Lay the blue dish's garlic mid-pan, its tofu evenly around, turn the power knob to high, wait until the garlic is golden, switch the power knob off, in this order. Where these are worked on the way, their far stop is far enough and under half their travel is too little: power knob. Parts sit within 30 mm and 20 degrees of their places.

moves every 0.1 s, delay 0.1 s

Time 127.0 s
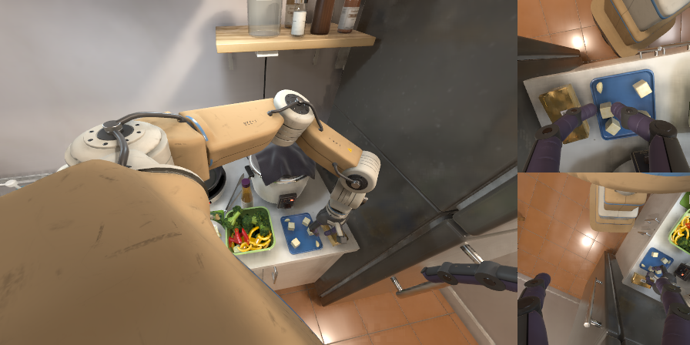C548 R561558247500600500442500581126t500426646i500574647e569473189 L555649315499600499400499496016t500517646i500484646e514551334 E554547

L499511500
hold
L499499500500500499500
hold
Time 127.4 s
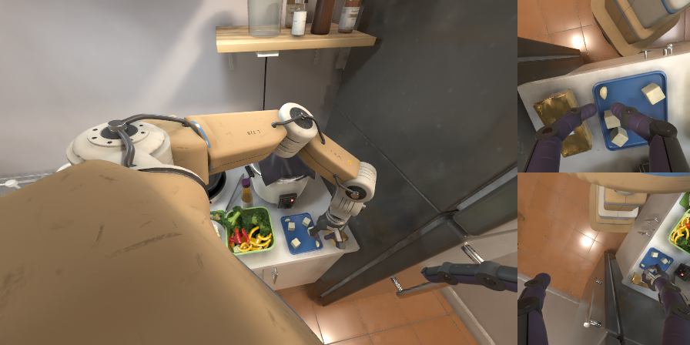C548 R561557247500600500442500581126t500426646i500574647e569473189 L556656315499600500400499498016t500517646i500484646e515555331 E554547

L499500499
L499506499500502500500
L498512500500503500500
L498517500500503500500
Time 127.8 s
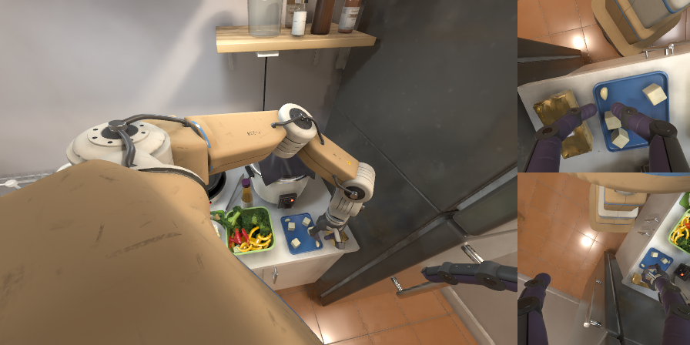C548 R561557247500600500442500581126t500426646i500574647e569473189 L556657315500600500400500499016t500517646i500484646e515556331 E554547

L499521499
L499519499500501499500
L499515499
L499509499
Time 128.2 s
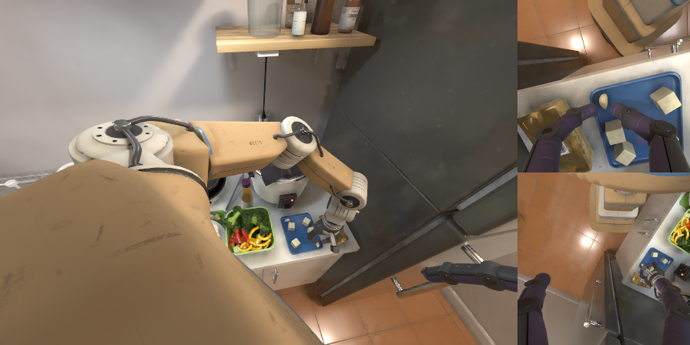C548 R561557247500600500442500581126t500426646i500574647e569473189 L556666315500600499400500502016t500517646i500484646e515562328 E554547

L498505499
L495503499
L493501500
L491501500
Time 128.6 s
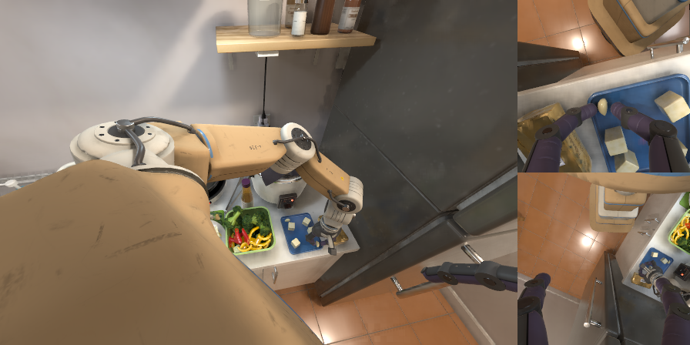C548 R561557247500600500442500581126t500426646i500574647e569473189 L555669315500600499400500502016t500517646i500484646e515564327 E554547

L491501499
L494501499
L498501500
hold
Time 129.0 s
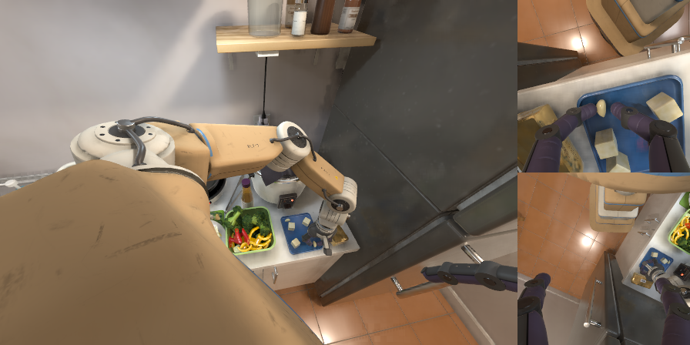C548 R561557247500600500442500581126t500426646i500574647e569473189 L553670315500600499400500502016t500517646i500484646e513565329 E554547

hold
Lt500496500i500504500
hold
Lt500495500i500504500
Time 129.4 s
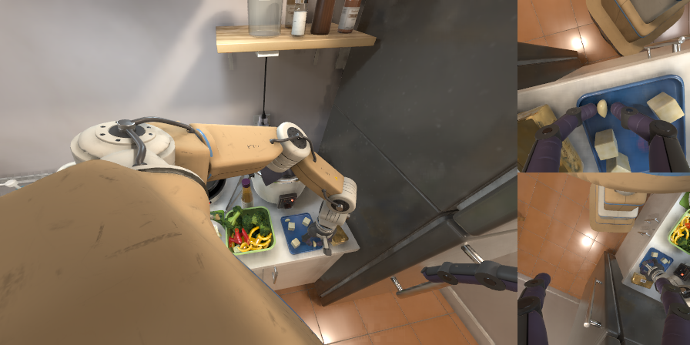C548 R561557248500600500442500581126t500426646i500574647e569473189 L553671315500600499400500502015t500516646i500485646e513565329 E554547

Lt500496500i500504500
Lt500501500i500502500
Lt500498499i500505498
L499499499t500495498i500508497
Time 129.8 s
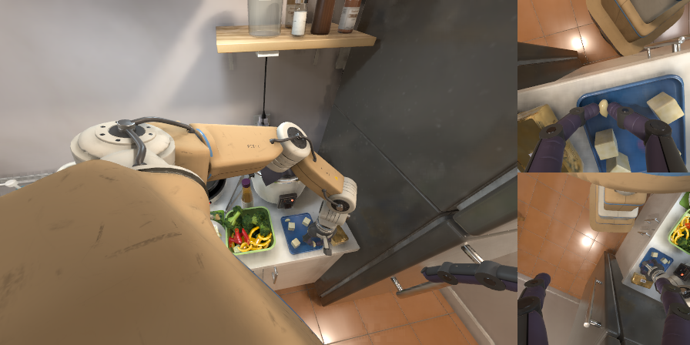C548 R561557248500600500442500581126t500426646i500574647e569473189 L553670315500600500400500502008t500513646i500487647e513565329 E554547

Li500507497
Lt500494498i500507497
hold
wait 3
L498499500
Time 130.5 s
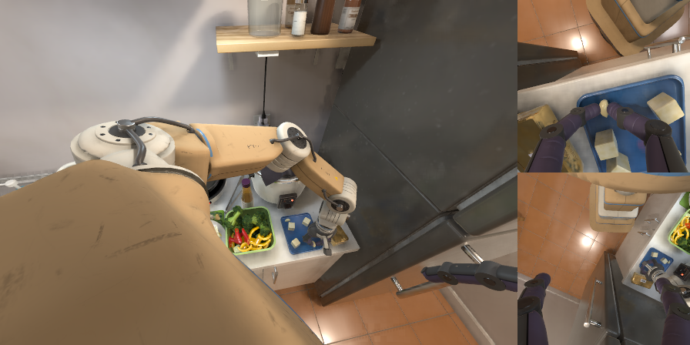C548 R561557247500600500442500581126t500426646i500574647e569473189 L553671315500600499400500502006t500512646i500489646e513565329 E554547

hold
hold
hold
L498494499
L498488499
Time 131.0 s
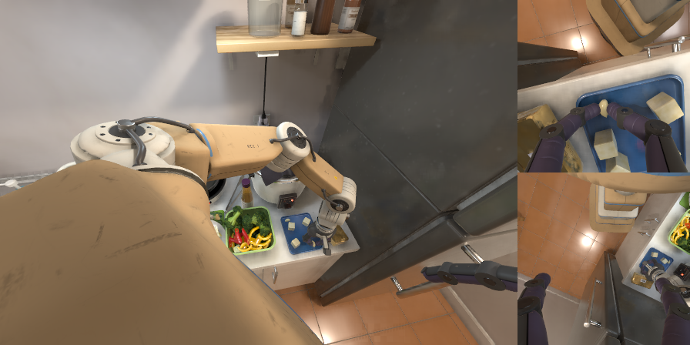C548 R561557247500600500442500581126t500426646i500574647e569473189 L552671315500600499400500502006t500512646i500489646e513565329 E554547

L499480500
L498473500
L497465499500499501500e501476510
L493459501500497501500
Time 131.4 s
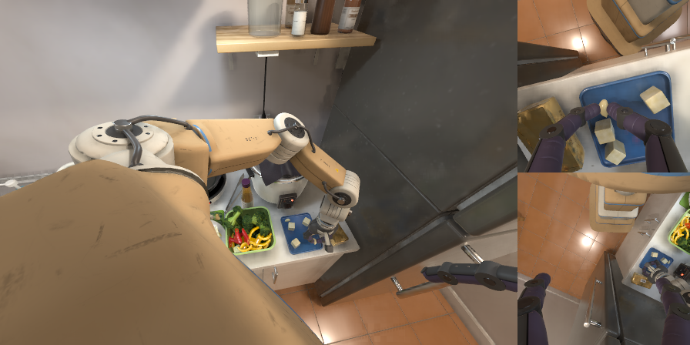C548 R561557247500600500442500581126t500426646i500574647e569473189 L552663315501600500400501502006t500512646i500489646e512560333 E554547

L486455502500497501500
L477454504500497500500
L467460507500497500500
L459468509500497501500
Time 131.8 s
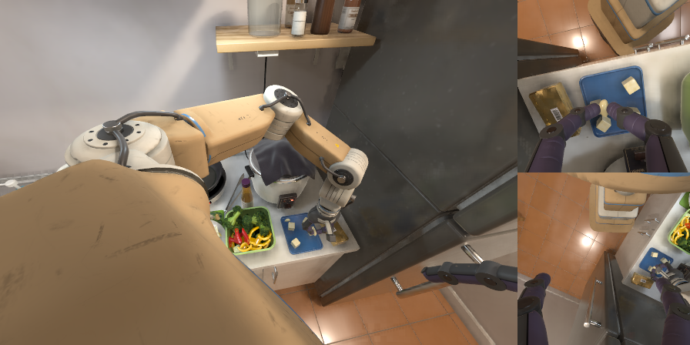C548 R561557247500600500442500581126t500426646i500574647e569473189 L546644317501600500400501498006t500512646i500489646e507548342 E554547

L453479510500497502500e467485523
L449487510e461489523
L447493510499497501500e458496520
L446497511499497501500e454498518
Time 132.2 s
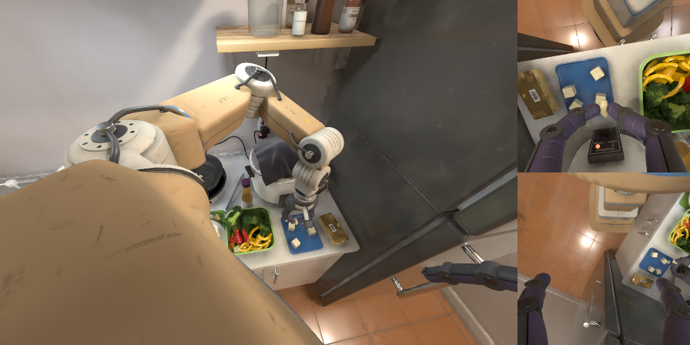C548 R561557247500600500442500581126t500426646i500574647e569473189 L528635321501600500400501495006t500512646i500489646e492542352 E554547

L446500512500497501500
L447500513500497501500
L450500514500497501500
L449500517500497501500
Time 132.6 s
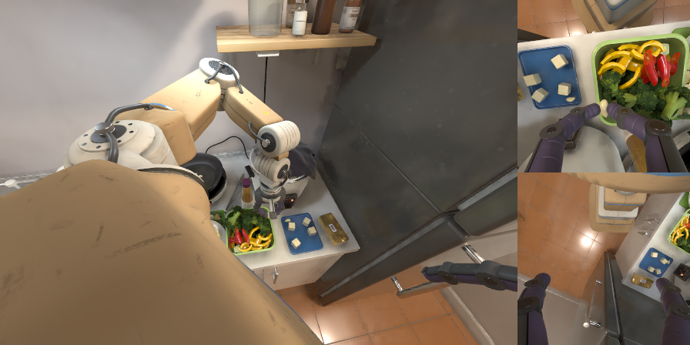C548 R562557247500600500442500581126t500426646i500574647e569473189 L505634327501600500401501490006t500511646i500489646e470541359 E554547

L450500519500498501500
L452501521500497501500
L454502523
L454502526500497500500
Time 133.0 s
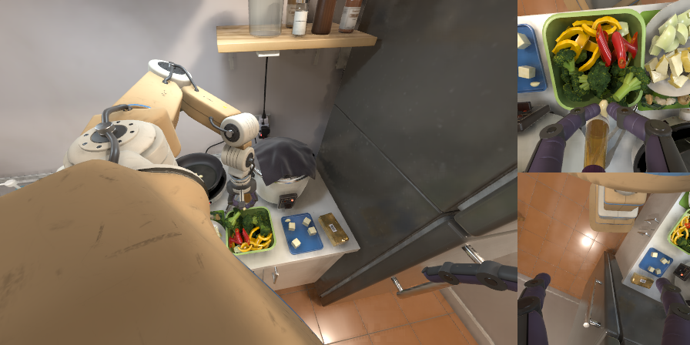C548 R562557247500600500442500581126t500426646i500574647e570473189 L484635335500600499401500486006t500511646i500489646e442542357 E554547

L455502527501497500500
L456502529501497501500
L458502531501497501500
L459503534501497500500e472502476
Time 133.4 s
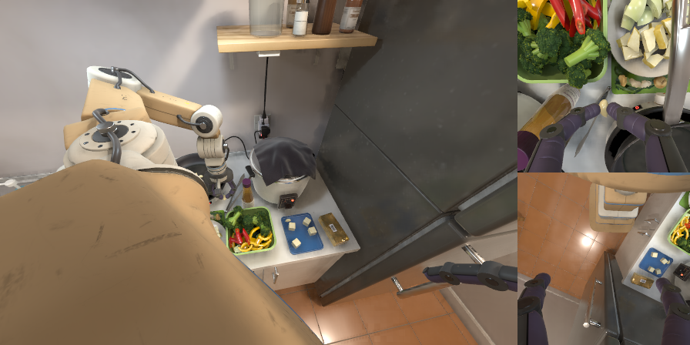C548 R562557247500600500442500581126t500426646i500574647e570473189 L464637348500600499402500481006t500511646i500489646e418542346 E554547

L462504534501498500500e482505483
L463504534501498500500
L462503535501497501500
L462503535501497501500
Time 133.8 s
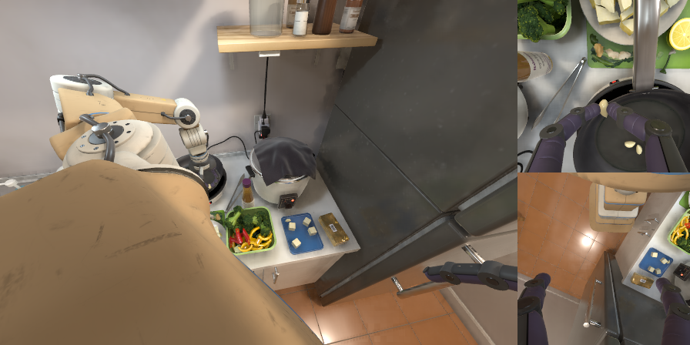C548 R562557248500600500442500581126t500426646i500574647e570473189 L447639363501600499403501477006t500511646i500489646e409542338 E554547

L463505535501498500500
L463508533501498500500
L473517525501497501500
L482525516501497501500
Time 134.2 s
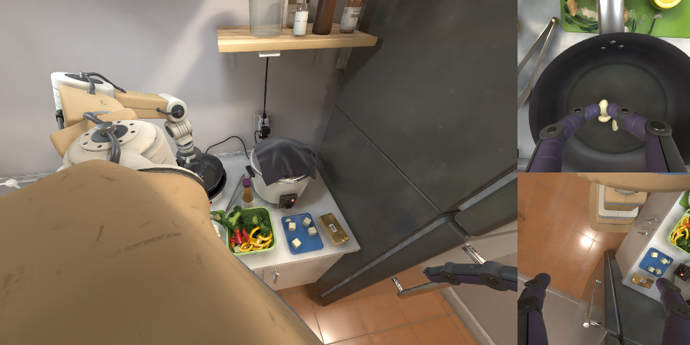C548 R562557247500600500442500581126t500426646i500574647e570473189 L431642379501600499404501474006t500511646i500489646e410542339 E554547

L492526507
L498522501501499501500
L500515498
L501508498
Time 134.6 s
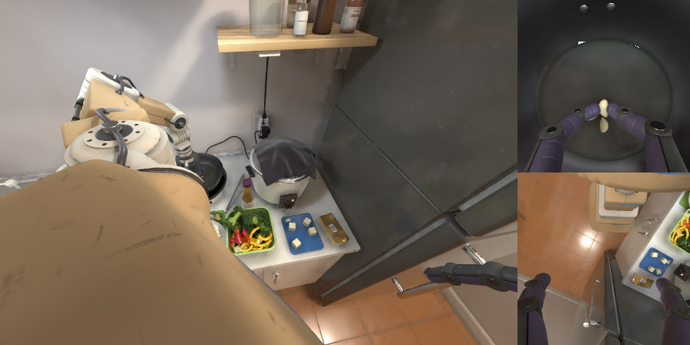C548 R562557247500600500442500581126t500426646i500574647e570473188 L425653383500600499404500471006t500511646i500489646e418543345 E554547

L501503497
hold
hold
hold
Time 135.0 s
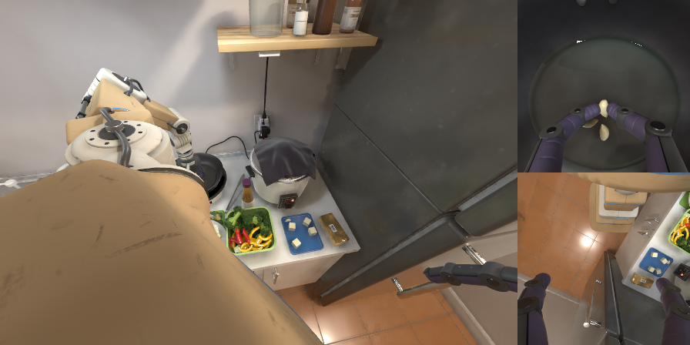C548 R562557247500600500442500581126t500426646i500574647e570473189 L426656383500600500404500470006t500511646i500489646e419544346 E554547

hold
hold
L501498498
hold
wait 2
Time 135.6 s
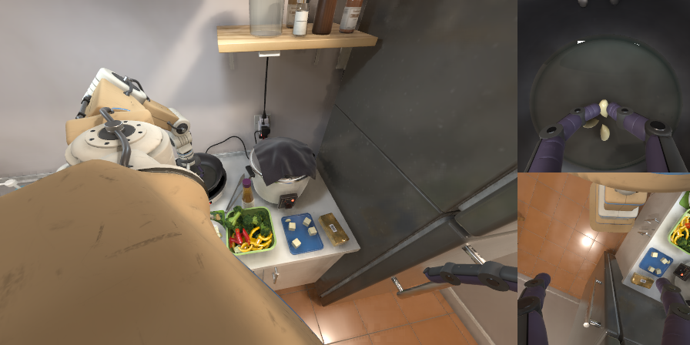C548 R562557247500600500442500581126t500426646i500574647e570473189 L426656383500600500404500470006t500511646i500489646e419544346 E554547

Lt500498499i500504499
L500497498t500499500i500501500
Lt500502500i500498500
L500497498t500504500i500496500
hold
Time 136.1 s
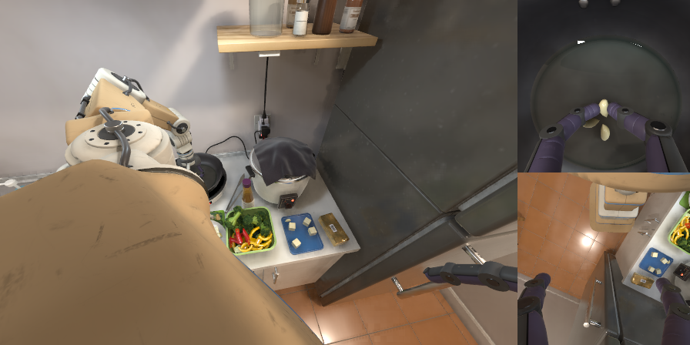C548 R562557247500600500442500581126t500426646i500574647e570473189 L426656383500600500404500470008t500512646i500488647e419544346 E554547

hold
Lt500501500
Lt500501500i500499500
L500497499
L500490498
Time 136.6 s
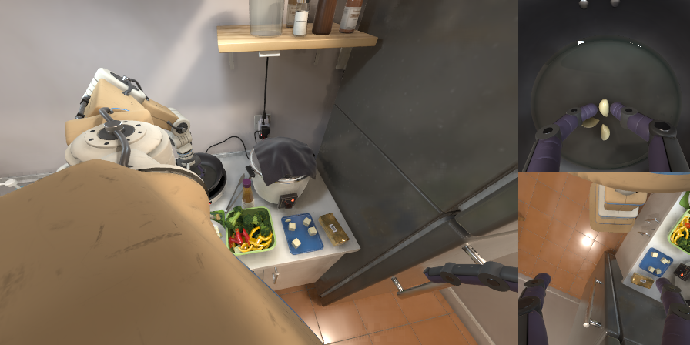C548 R562557247500600500442500581126t500426646i500574647e570473189 L426656383500600500404500470016t500516646i500484646e419544346 E554547

L500482498
L501473497500502500500
L505468493500503500500
L517470483500505500500
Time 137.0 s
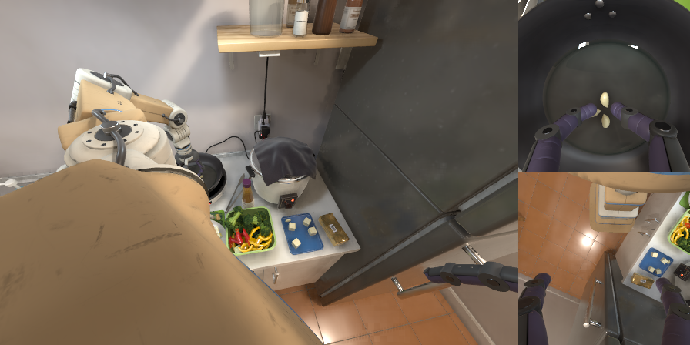C548 R562557247500600500442500581126t500426646i500574647e570473188 L427647383500600500404500472016t500517646i500484646e414542343 E554547

L529476473500506500500
L537483466499507500500
L541489462499507500500
L542492462499506500500
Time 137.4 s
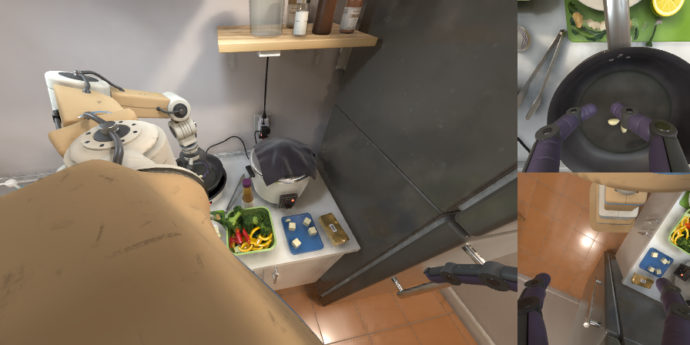C548 R562557247500600500442500581126t500426646i500574647e570473189 L439638372500600501402500481016t500517646i500484646e409541338 E554547

L542492461499506500500
L544492463499507499500
L546493465499507499500
L547494469499506500500
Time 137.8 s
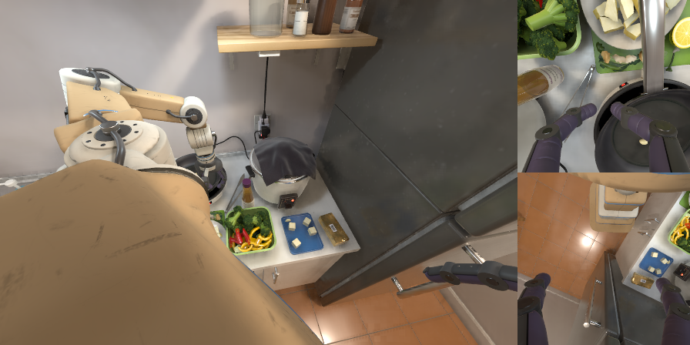C548 R562557247500600500442500581126t500426646i500574647e570473189 L458636356500600501400500490016t500517646i500484646e412540342 E554547

L549494472499506500500
L551495476499507500500
L552496480499507499500e555501524
L553496484499506499500e559497519
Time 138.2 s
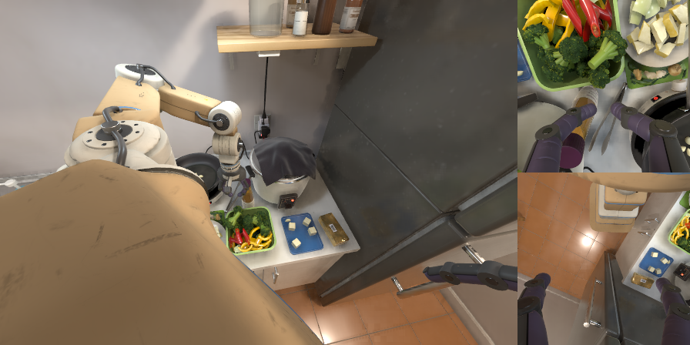C548 R562557247500600500442500581126t500426646i500574647e570473189 L480634345499600500400499500016t500517646i500484646e431542353 E554547

L553496488500506500500e560497514
L554498491500507500500
L555499493500507499500
L555502494500506499500
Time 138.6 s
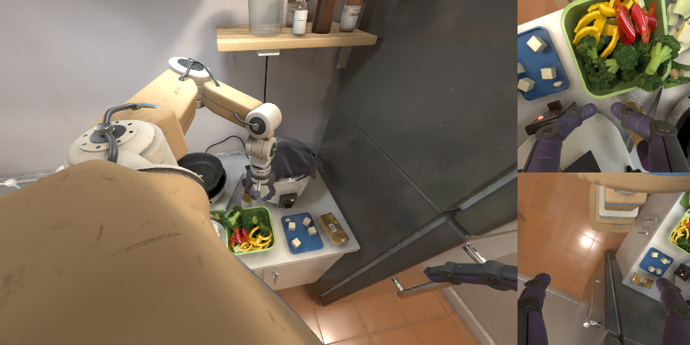C548 R562557247500600500442500581126t500426646i500574647e569473189 L503633341499600500401499510016t500517646i500484646e457541359 E554547

L553507495500506499500
L548519496500507499500
L540530496500507499500
L526534497501507499500
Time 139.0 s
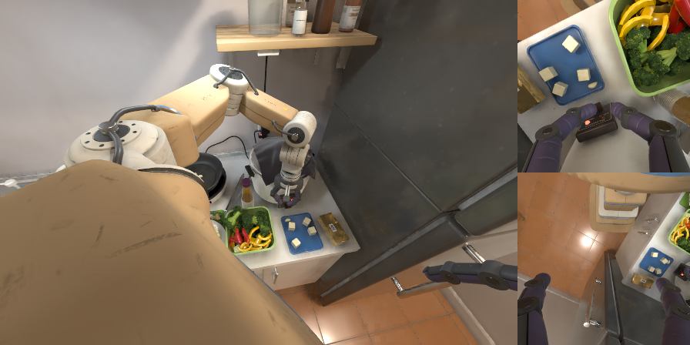C548 R562557247500600500442500581126t500426646i500574647e569473189 L525639340499600499402500520016t500517646i500484646e479544357 E554547

L513534498501506499500
L505529499501505499500
L501521500501504499500
L499511499
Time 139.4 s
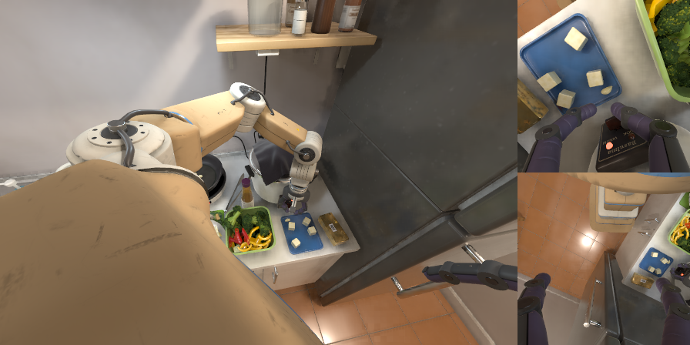C548 R561557247500600500442500581126t500426646i500574647e569473189 L531653339499600500404499528016t500517646i500484646e489553352 E554547

L499502499
hold
hold
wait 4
L497505499t500507500i500493500
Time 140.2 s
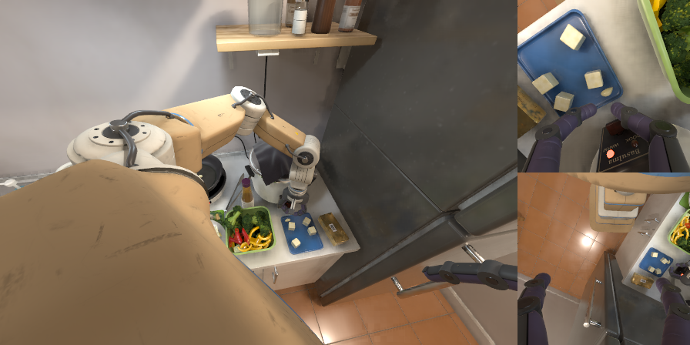C548 R561557247500600500442500581126t500426646i500574647e569473189 L531655340500600500404500529016t500517646i500484646e489555352 E554547

L496513499
L497519499t500505500
L498522499i500498500
L499519499
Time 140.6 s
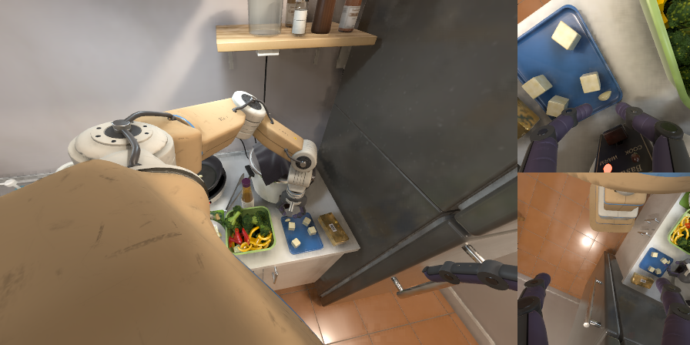C548 R561557247500600500442500581126t500426646i500574647e569473189 L530661340500600500404500529029t500523646i500478647e489558351 E554547

L499515499
L499510498
L500505498
L501503498
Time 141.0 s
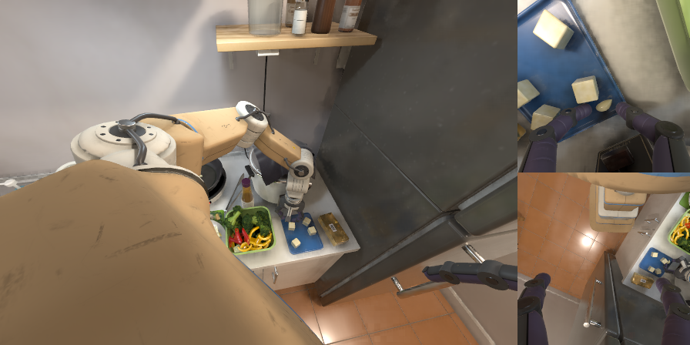C548 R561557247500600500442500581126t500426646i500574647e569473189 L530668340500600500404500529029t500523646i500477647e490563349 E554547

L503502498
L506502496500501499500
L509502494500504499500
L511502493500506499500
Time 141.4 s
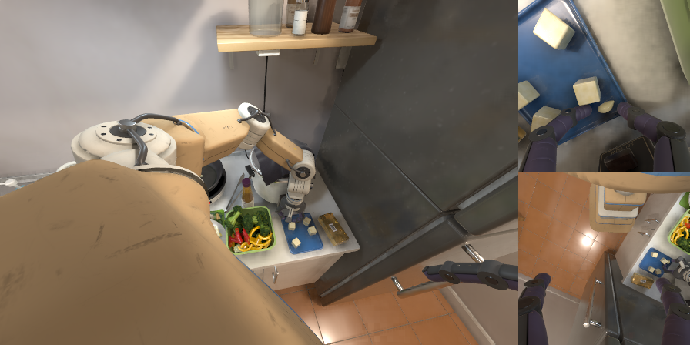C548 R562557248500600500442500581126t500426646i500574647e569473189 L531669340499600500404499530031t500525646i500477647e492563348 E554547

L510498493500508500500
L509497492500513500500
L509498492500517499500
L509498491500519499500
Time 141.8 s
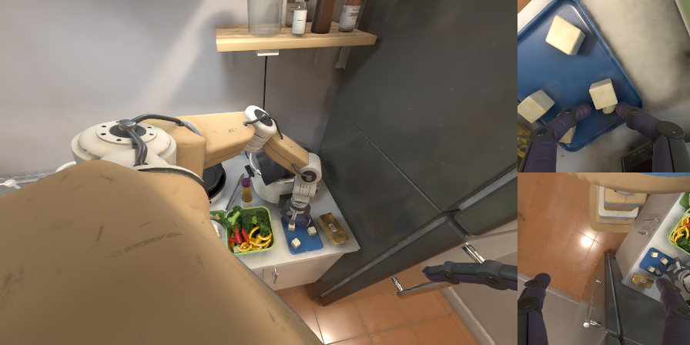C548 R561557247500600500442500581126t500426646i500574647e569473189 L535670337499600500409499542029t500523646i500477647e496564345 E554547

L508498492500519500500
L508498492500519500500
L508498493500519500500e514496491
L505498496500518500500e511495493
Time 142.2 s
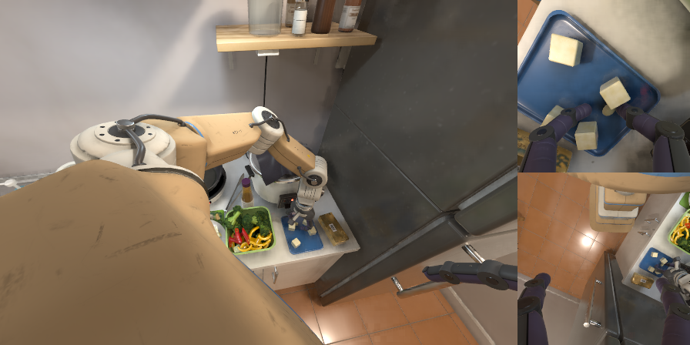C548 R561557247500600500442500581126t500426646i500574647e569473189 L539670334500600500425500566029t500523646i500477647e500563343 E554547

L502498500500518500500
L501499502500517500500
L502498501500516500500
L502498500501517500500
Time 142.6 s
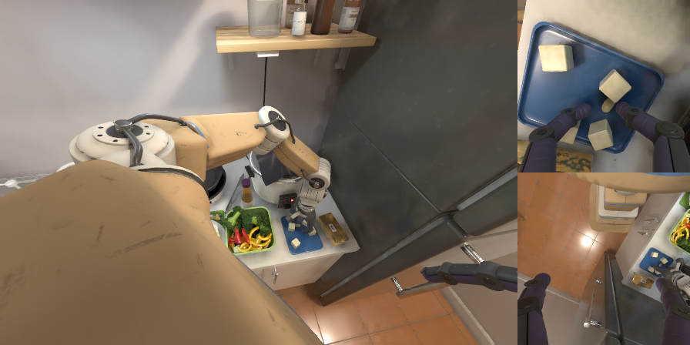C548 R561558247500600500442500581126t500426646i500574647e569473189 L541670334500600499445500584029t500523646i500477647e503562341 E554547

L502499499501518499500
L500500497500518499500
L498500494500517500500e501502498
L498499495500511500500e500503499
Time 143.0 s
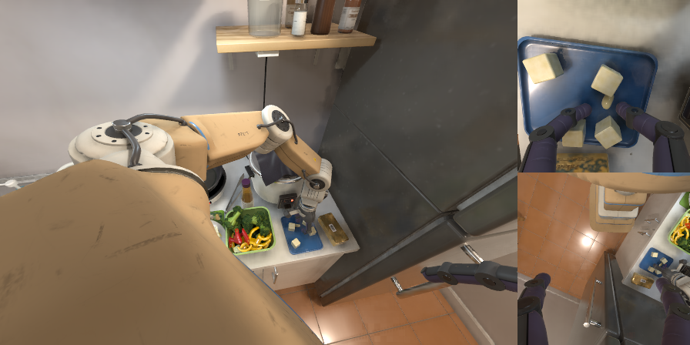C548 R561558247500600500442500581126t500426646i500574647e569473189 L542671334500600500469500595029t500523646i500477647e504561340 E554547

hold
L499499499
hold
hold
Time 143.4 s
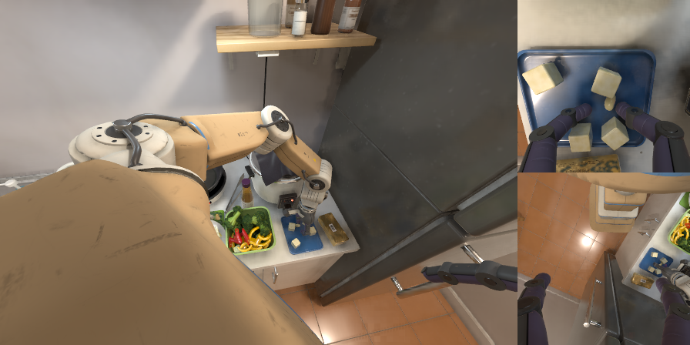C548 R561557247500600500442500581126t500426646i500574647e569473189 L542671333500600500479500598029t500523646i500478646e504561340 E554547

hold
L497498501500506500500t500496500i500505500
L494497503500513500500
L493498503500516500500t500495500e494501504
L493500502500515500500t500495500i500505500
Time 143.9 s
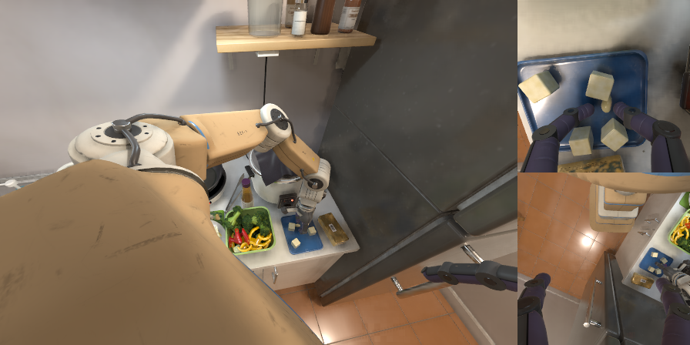C548 R561557247500600500442500581126t500426646i500574647e569473189 L540670334500600500491500600022t500520646i500481646e503560341 E554547

L495500500500510500500t500496500i500505500
Lt500496500
Lt500496500i500505500
Lt500496500i500505500
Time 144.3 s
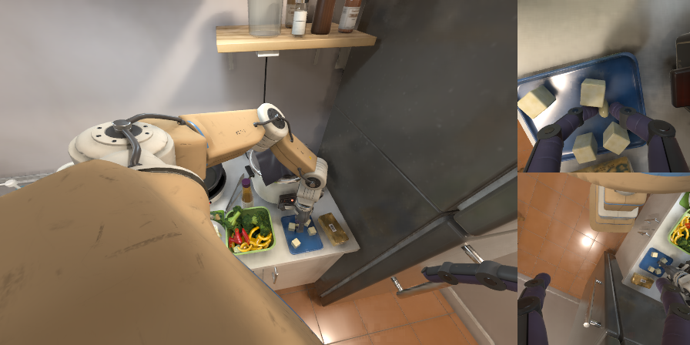C548 R561557247500600500442500581126t500426646i500574647e569473189 L539670335500600500503500600012t500515646i500486646e502561342 E554547

Lt500496500i500505500
Lt500499499i500503499
Lt500496498i500507497
L500495499t500495497i500508496
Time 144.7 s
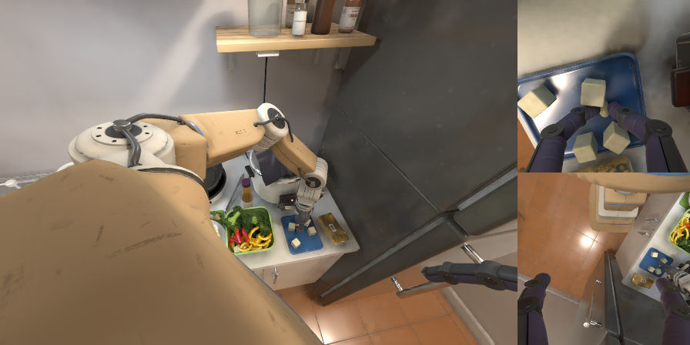C548 R561557248500600500442500581126t500426646i500574647e569473189 L539670334500600499503501600008t500513646i500488647e502561342 E554547

L500489499t500494498
L499481499501497500500t500495499i500506498
L498476499500494500500t500497499i500504499
L498473499500488500500
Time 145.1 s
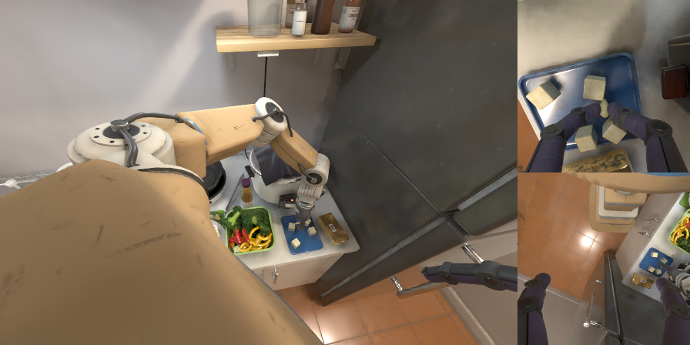C548 R561557247500600500442500581126t500426646i500574647e569473189 L539665334500600500500500600007t500512646i500489646e501558344 E554547

L498473499500484500500
L495470499500481501500t500496499i500506498
L492468498500480501500
L488468498500481500500t500495498i500507497
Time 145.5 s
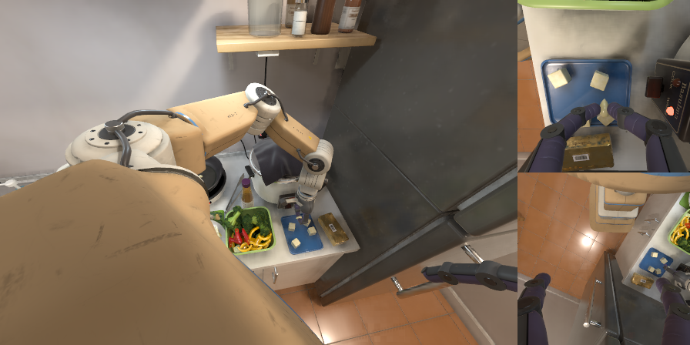C548 R561557247500600500442500581126t500426646i500574647e569473189 L538653334500600500475500597007t500512646i500489647e497552348 E554547

L485469499500481500500t500494498i500508497
L480473499499481501500
L476476498499480501500
L473481498500481501500e480488509
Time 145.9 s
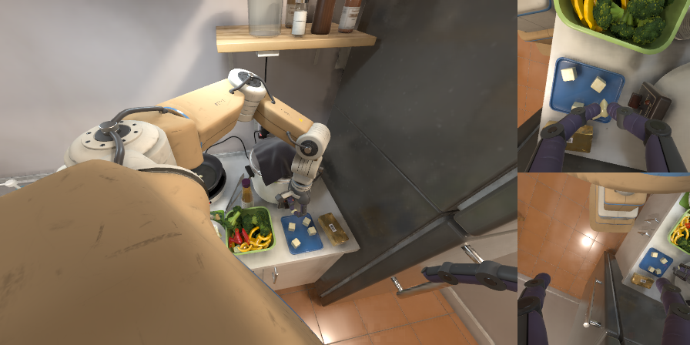C548 R561557247500600500442500581126t500426646i500574647e569473189 L530641334501600500448500585006t500512646i500489647e489546353 E554547

L471485498500481501500
L468488498500480501500
L467491498499481500500
L467494498499481500500
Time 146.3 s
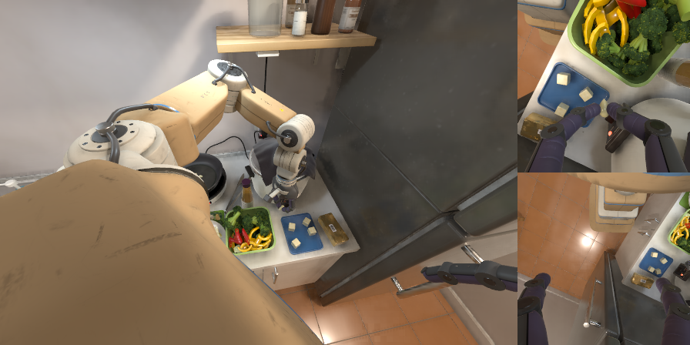C548 R562558247500600500442500581126t500426646i500574647e569473189 L517635334500600500426500567006t500512646i500489647e479542357 E554547

L467497498500481501500
L467499498500481501500t500497499i500506498
L467499498500481501500i500505498
L467499499500481501500
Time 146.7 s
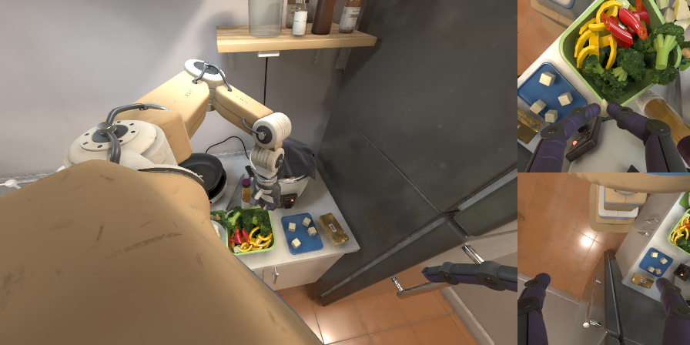C548 R562557247500600500442500581126t500426646i500574647e570473189 L503635334500600500410500543006t500512646i500489647e465542359 E554547

L467499500500480500500
L467499501500481500500
L467499502500481501500
L467499504500481501500
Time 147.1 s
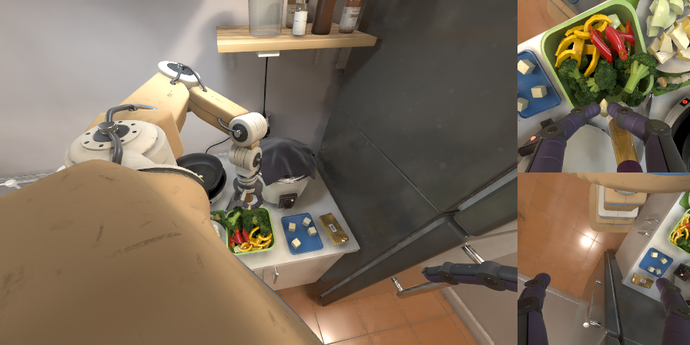C548 R562557247500600500442500581126t500426646i500574647e570473189 L489635335500600500401500515007t500512646i500489647e450543359 E554547

L468500506500481501500
L468500507500481500500
L468500509500481500500
L469500511500481500500
